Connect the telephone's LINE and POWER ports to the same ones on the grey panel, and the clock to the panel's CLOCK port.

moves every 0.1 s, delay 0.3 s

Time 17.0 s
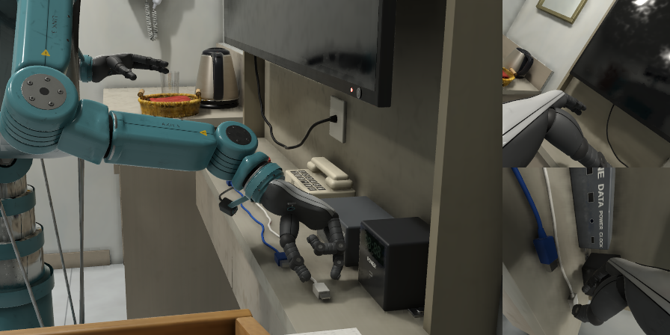C514 R524595470514571430598500519015t515526624i516568626m506544574e429538474 L440545649585518451449512415096t515512623i521394624m504394625e317549631

R500503500
R500501500500500501500
hold
L500500500
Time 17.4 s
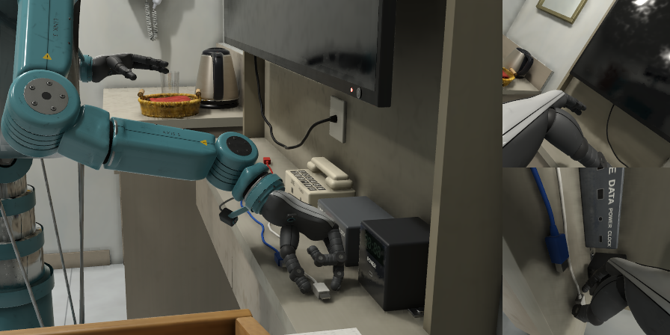C514 R524598469514571430598500519015t515526624i515568626m506544574e429540476 L440545649585518451449512415096t515512623i521394624m504394625e317549631

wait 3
R498500500t500505500i500494499
R496500500500499500500
Ri500494500
Rt500504500i500496500
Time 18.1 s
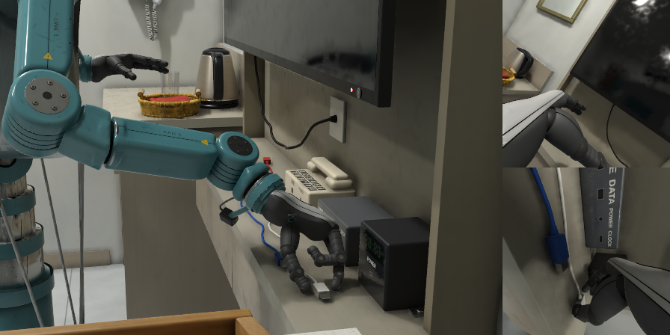C514 R524598469513571430598500519015t515526624i515568626m506544574e429540475 L439545649585518451449512415096t515512623i521394624m504394625e317549631

Ri500496500
R500500499t500503500i500495500
Rt500499500i500499500
R500499499t501506498i501494498m500500499
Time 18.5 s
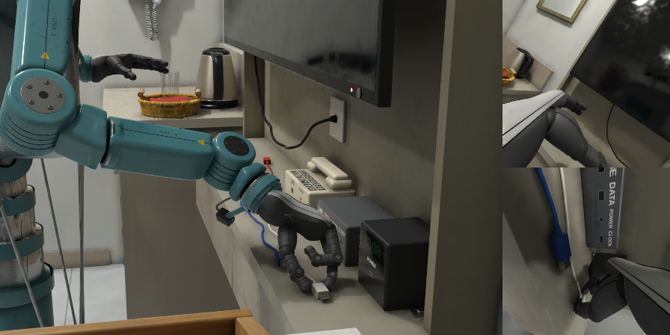C514 R523598469514571431598500520007t515531624i515562625m506544574e428540475 L439545649585518451449512415096t515512623i521394624m504394625e317549631

R500497500t501513496i502488495m500500497
R501493501500499500500t502518494i503483494
R502485503500498500500t501515495i502487495m500500497
R504477505500496500500t501509498i501493498m500500497
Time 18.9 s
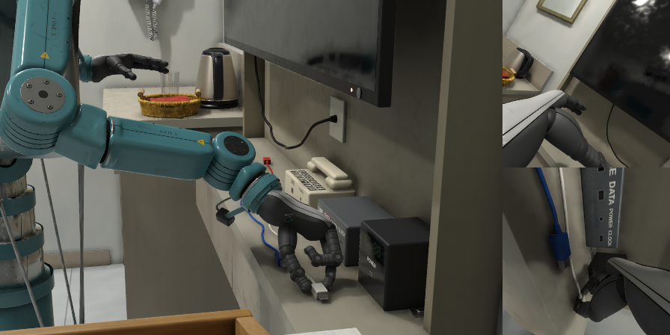C514 R523598469514571431598500520005t515532624i516560625m506544574e428539475 L439545649585518451449512415096t515512623i521394624m504394625e317549631

R505472509500493500500t501507498i501494498m500500497
R504472510500490500500m500500497e502478482
R502477510500487500500m500500497
R501484510500484500500t500507498m500500497
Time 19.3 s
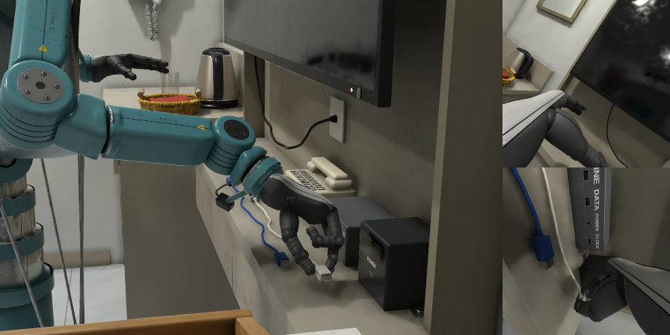C514 R524591471517571431597500524004t515532624i516560625m506544570e428537472 L439545649585518451449512415096t515512623i521394624m504394625e317549631

R499492509500482500500
R498497508500481500500m500500497
R497498507500481500500
R497498506500481500500
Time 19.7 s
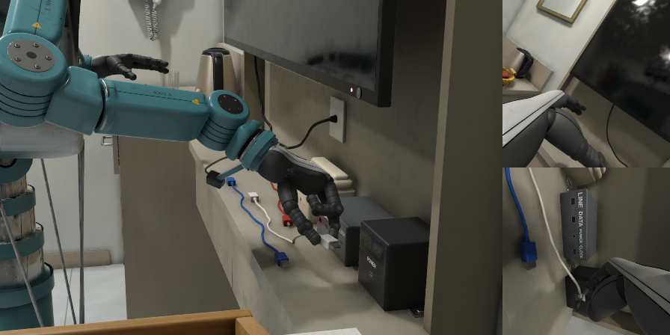C514 R526582475531571436590500544005t515532624i516560625m506544566e428527465 L439545649585518451449512415096t515512623i521394624m504394625e317549631

R497498506500481500500t501507498m500501498
R497499506501481500500
R497499506500480500500
R497499506500481500500
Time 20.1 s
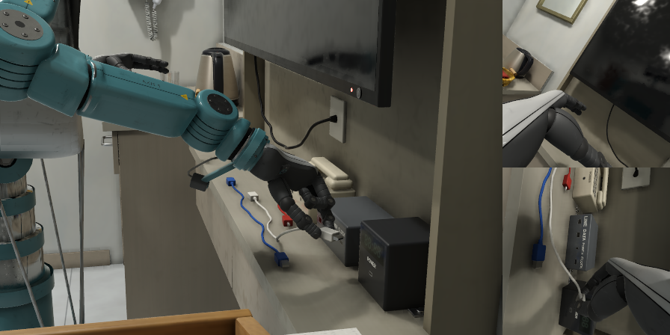C514 R525581479547570447574500567005t515533624i516560625m506544564e425518460 L439545649585518451449512415096t515512623i521394624m504394625e317549631

R498498507500481500500
R498498506500481501500
R499498505500484500500
R499499504501488500500
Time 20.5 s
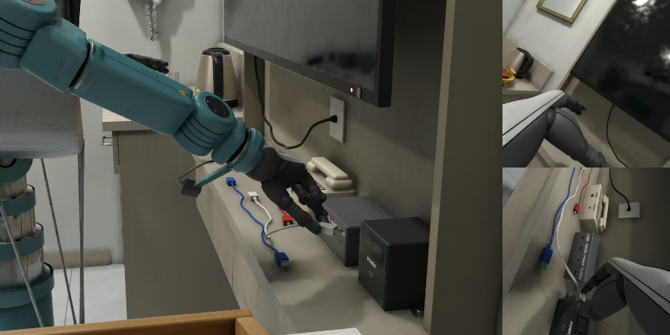C514 R524580482560571463552500585005t515533624i516560625m506545563e427508456 L439545649585518451449512415096t515512623i521394624m504394625e317549631

R499499504500489500500e503498500
R498500504500487500500e501500500
R498499504500483500500e504502501
R498498505500481500500e505501501
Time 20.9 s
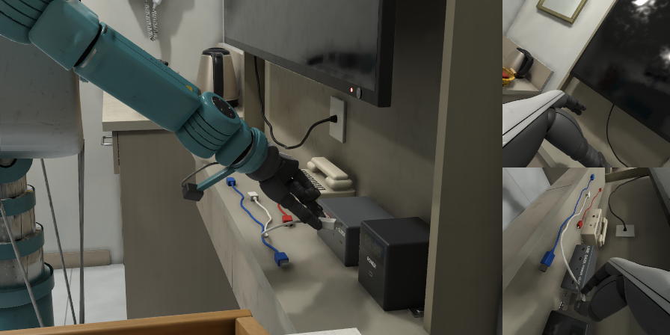C514 R524580485567571477532500595005t515533624i516560625m506545563e432500454 L439545649585518451449512415096t515512623i521394624m504394625e317549631

R499499506500481500500e506505502
R500501507500482500500e507509503
R500504507500484500500e508512504
R500508507500487500500e508513505
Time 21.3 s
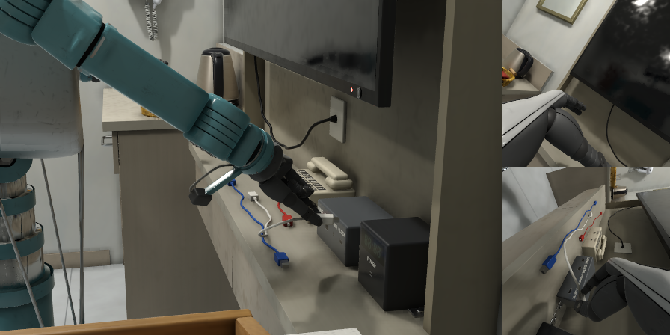C514 R523579488571571494508500600005t515533624i516560625m506545563e433501455 L439545649585518451449512415096t515512623i521394624m504394625e317548631

R501510506500490500500e509512505
R501510505500493501500e508511505
R500508504500496501500e506507503
R500504503500498500500
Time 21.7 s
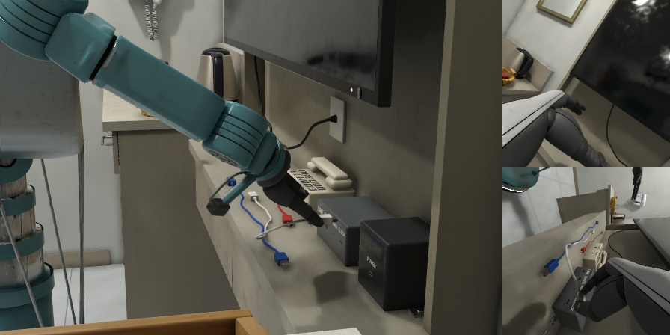C514 R523581491570570510486500599005t515533624i516560625m506545563e437505456 L439544649585518451449512415096t515512623i521394624m504394625e317549631

R500502501
hold
hold
hold
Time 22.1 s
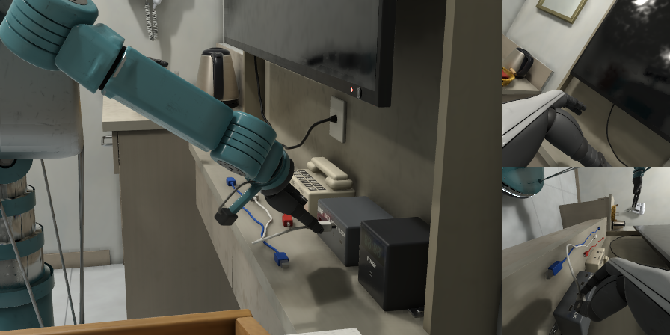C514 R523584493569571514480500598005t515533624i516560625m506545563e439509458 L439545649585518451449512415096t515512623i521394624m504394625e318549631

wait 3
R501504500
R501509500501499500500
R502513500502499500500
R502516499502499500500
R503512500
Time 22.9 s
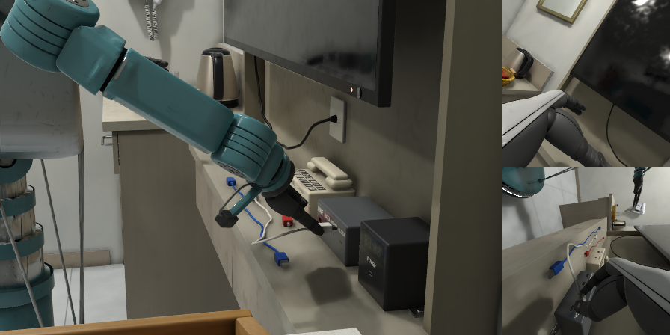C514 R524586493569571514480500598005t515533624i516560625m506545563e439509458 L439545649585518451449512415096t515512623i521394624m504394625e318549631

R503507501501500500500
R503503501
R504501501
R503500500
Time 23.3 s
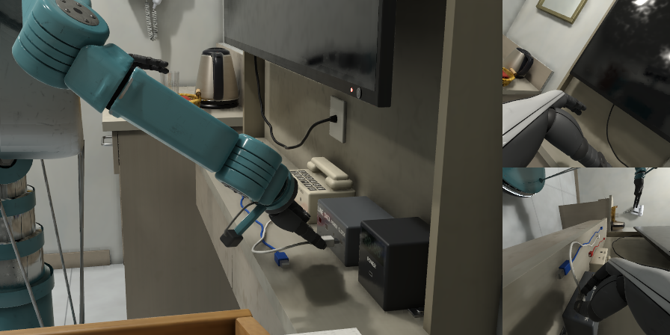C514 R525591493569570517479498598005t515533624i516560625m506545563e442514460 L439545649585518451449512415096t515512623i521394624m504394625e318549631

R503500500
hold
Rt502509498i501492498
R503499501t501511497i501490497
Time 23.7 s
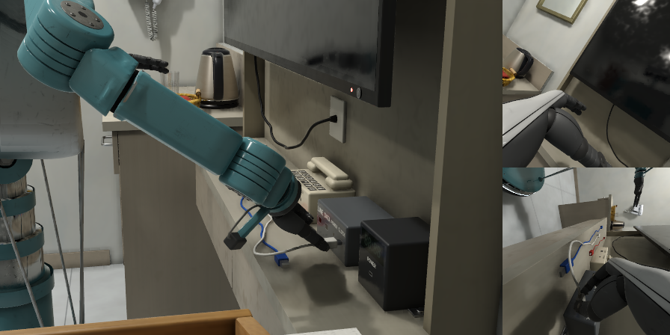C514 R526591493569570517479497598005t515533624i516560625m506545563e443516461 L439545649585518451449512415096t515512623i521394624m504394625e318549631

Rt502513496i502488496
R503500500t501514496i502486495
R504500500t501516495i503484494
Rt501517494i503482493
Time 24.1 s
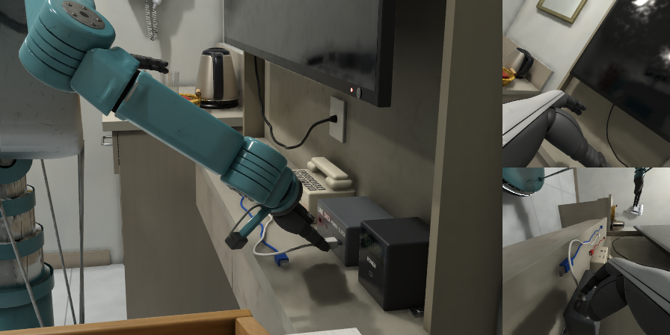C514 R526591493569571517479497598004t516533624i516560625m506545563e443515461 L439545649585518451449512415096t515512623i521394624m504394625e318549631

hold
R503499501
hold
hold
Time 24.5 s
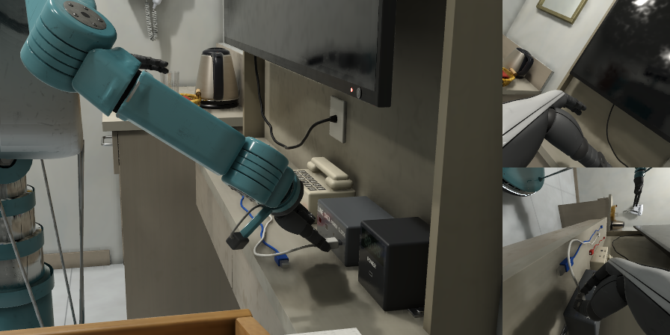C514 R527592493569571517479497598004t517534624i516560625m506545563e444516462 L439545649585518451449512415096t515512623i521394624m504394625e318549631

R504499500498498500500t501521492i503479491
R504499500497496500500t502530486i505470485
R504499500496496500500t503531485i506469483
R505499500496497500500t503532485i507468483
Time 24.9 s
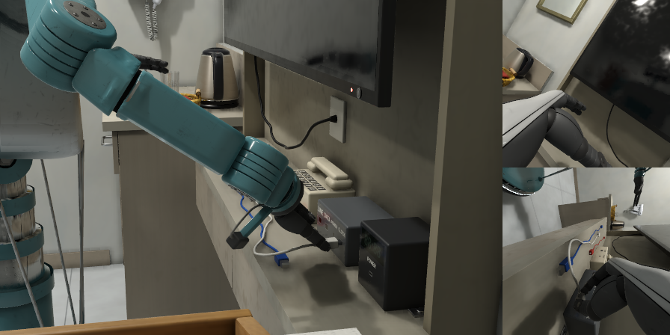C514 R527591493569571517479497598004t517534624i516560625m506545563e444516462 L439545649585518451449512415096t515512623i521394624m504394625e318549631

R506499501497497500500
R509499501
R510499501500500500500
R510498501501501501500
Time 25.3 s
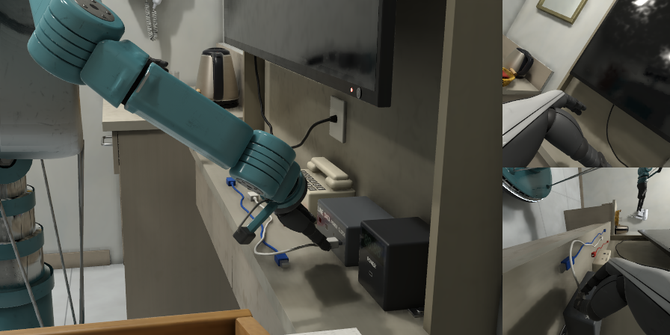C514 R527591493567572517473502596003t517534623i516559625m506545562e446513461 L439545649585518451449512415096t515512623i521394624m504394625e318549631

R510498501498498498500
R510499501495496496500t500531485
R510499501497498497500
R509499501501502499500
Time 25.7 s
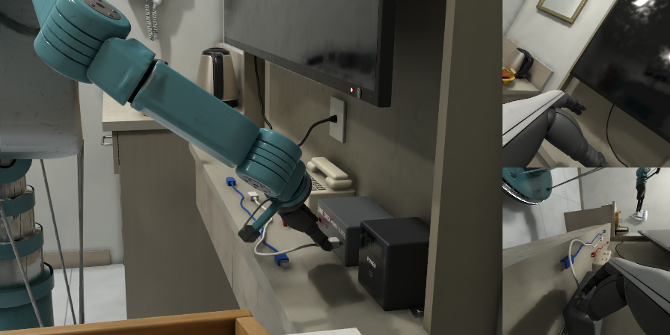C514 R528591493566573518472502596003t519535623i516560625m506545562e448513462 L439544649585518451449512415096t515512623i521394624m504394625e317549631

R505499501504504500500
R499500500503505500500
R498500500502503500500t501531485
hold
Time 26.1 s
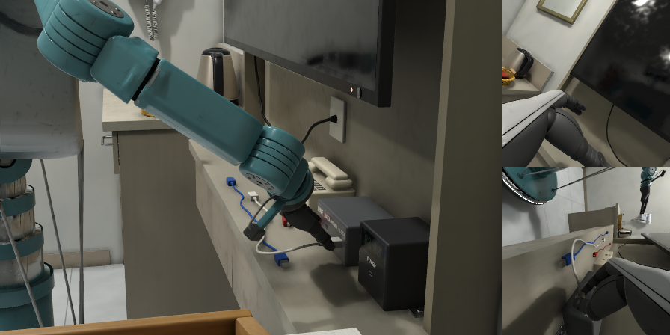C514 R529591493567572518470504595002t519535623i516560625m506545562e449513462 L439545649585518451449512415096t515512623i521394624m504394625e317549631

Rt501526489i505473488
Rt501519493i504480492m500500499
Rt500514496i503485495
hold
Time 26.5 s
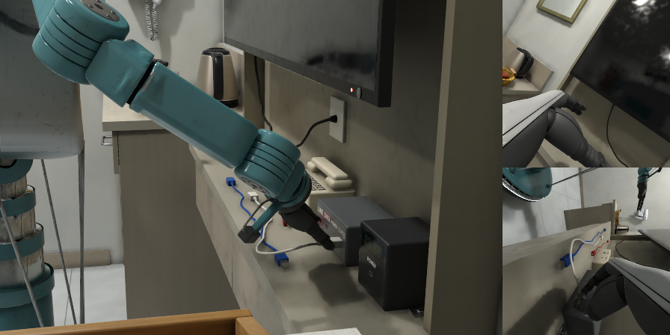C514 R528591493567572517473502596003t518535623i516560625m506545562e448513462 L440545649585518451449512415096t515512623i521394624m504394625e318549631

Rt501516494i501483493
Rt501512496i501487496m500500501
R499500500t501510497i501490497
Rt501508497i501491497
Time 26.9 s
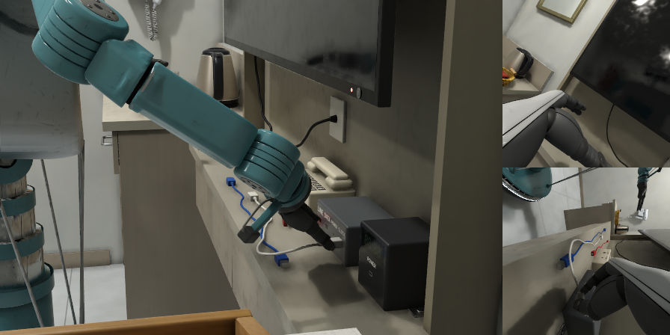C514 R528591493567572517473502596004t517534624i517560625m506545562e447513462 L439545649585518451449512415096t515512623i521394624m504394625e318549631

Rt501507498i500492497
R498500499t501508498i500491497
Rt502510497i501490497
Rt502511497
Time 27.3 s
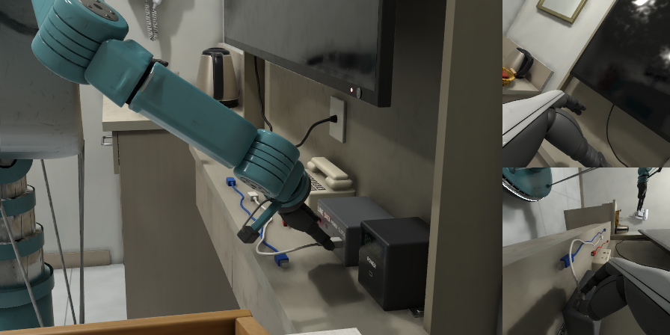C514 R528591493567572517473502596004t517533624i516560625m506545562e447513462 L439545649585518451449512415096t515512623i521394624m504394625e318549631

R499500500t503512496i502488496
Rt503513496
Rt501507498i501493498
Rt500501500i500499500
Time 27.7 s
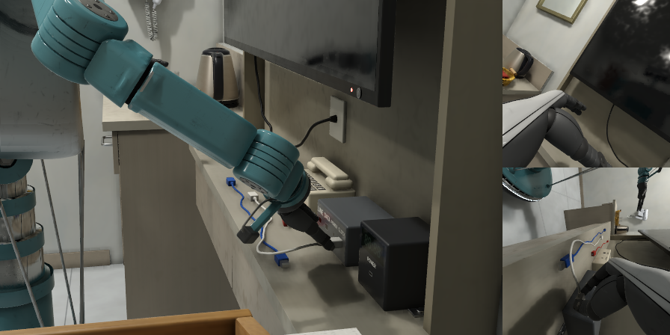C514 R528591493567572517473502596004t517533624i515561625m506545562e447513462 L440545649585518451449512415096t515512623i521394624m504394625e318549631

Rt500499500i500501500
Rt500498500i500502500
Rt500498500i500502500
R500499500t500497500i500502500
Rt500498500i500502500
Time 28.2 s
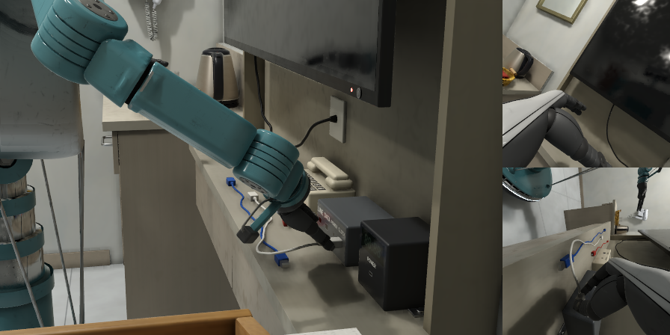C514 R528591493567572517473502596006t517532624i515562626m506545562e447513462 L439545649585518451449512415096t515512623i521394624m504394625e318549631

Rt499498500m500501504
Rm500500505
Rt499499500m500498508
Rt499499500m500499505
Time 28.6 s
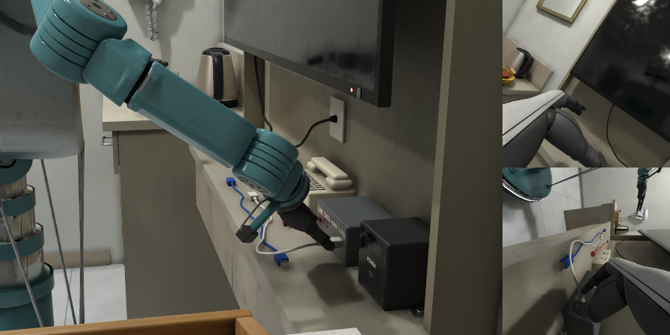C514 R528591493567572517473502596010t517529624i515564626m506545563e447513462 L439545649585518451449512415096t515512623i521394624m504394625e318549631

hold
R500498500m500500502
R499495500t499500500m500500502
R497492501500501501500m500500502
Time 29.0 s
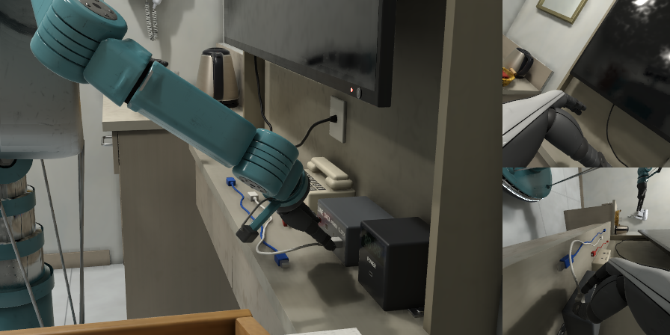C514 R528591493567572517473502596011t516529624i515565626m506544570e447513462 L439545649585518451449512415096t515512623i521394624m504394625e318549631

R495490504502502503500m500500502
R493490507503504505500m500500502
R490491512504507507500
R488493516506509510500
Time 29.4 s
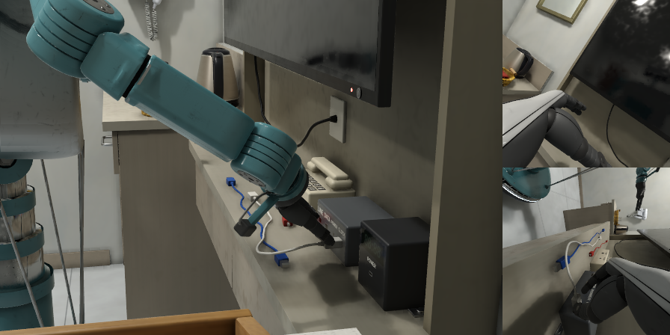C514 R527589494566573517474501597011t515528624i516565626m506544572e446511461 L439545649585518451449512415096t515512623i521394624m504394625e318549631

R487496518508510512500m500500501
R487499520508510513500
R487499521508511513500
R488499521508511513500
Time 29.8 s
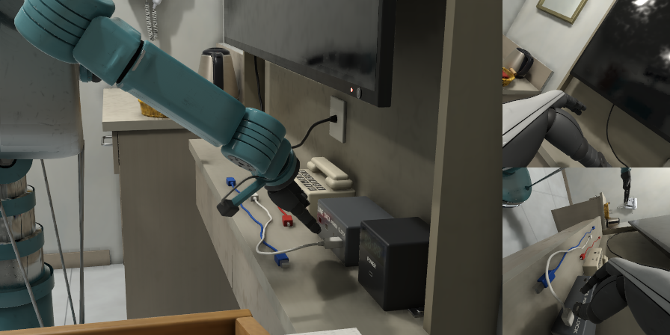C514 R522585499559579516485492599011t515528624i516565626m506544574e444506458 L439545649585518451449512415096t515512623i521394624m504394625e318549631

R488499520508511513500
R488499520508511513500
R489499520508511513500
R490499520508511513500
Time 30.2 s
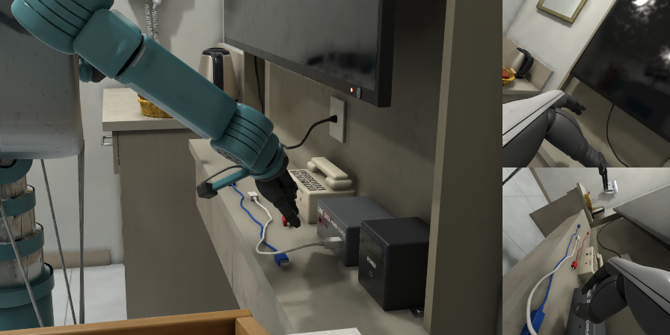C514 R516585508545588517504479598011t515528624i515565626m506544574e444503457 L439545649585518451449512415096t515512623i521394624m504394625e318549631

R490500520508511513500
R491499521508511512500
R492499521508511512500
R492500521508511513500
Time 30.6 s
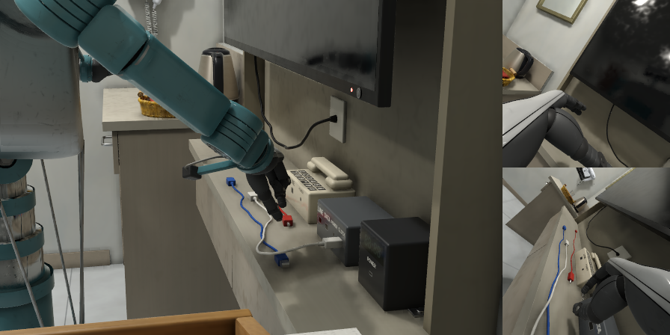C514 R511585517531593521525471592011t515528624i515565626m506544574e445501457 L439545649585518451449512415096t515512623i521394624m504394625e318549631

R493500521508511513500
R494500521508511513500
R495499521508511513500
R496500521508511513500
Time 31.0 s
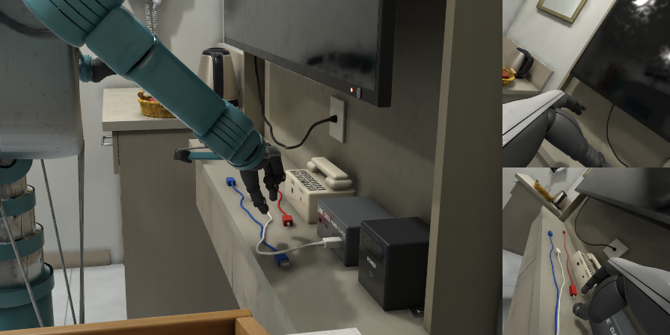C514 R507585526517595528546467583011t515528624i515565626m506544574e447501458 L439545649585518451449512415096t515512623i521394624m504394625e318549631

R497500522508511513500
R498500522508511513500
R498500522508511512500
R499501522508511512500
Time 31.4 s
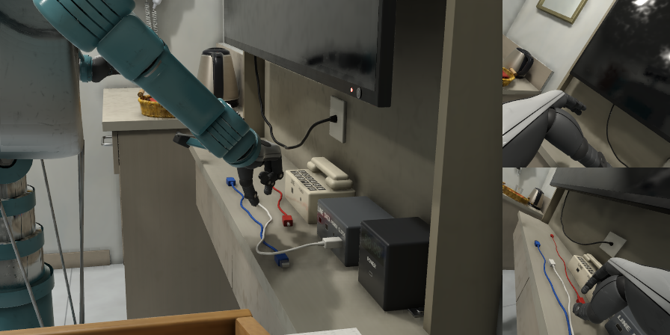C514 R504585535504593537565469570011t515528624i515565626m506544574e450503459 L439545649585518451449512415096t515512623i521394624m504394625e318549631

R500501521508511513500
R501501522508511513500
R501502522508511513500
R502502522508511513500
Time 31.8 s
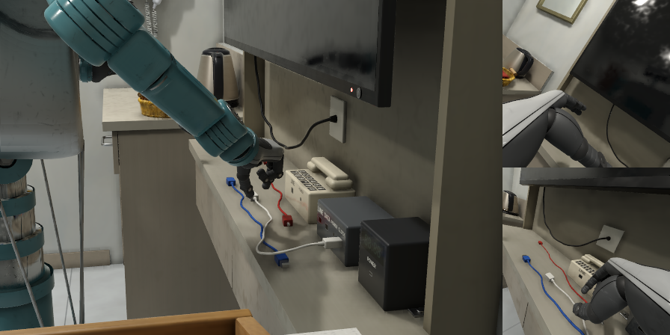C514 R503585545494588548580476554011t515528624i515565626m506544574e452507462 L439545649585518451449512415096t515512623i521394624m504394625e318549631

R502501522507511513500
R502501521507510512500
R502501519506509510500
R501501515505507508500
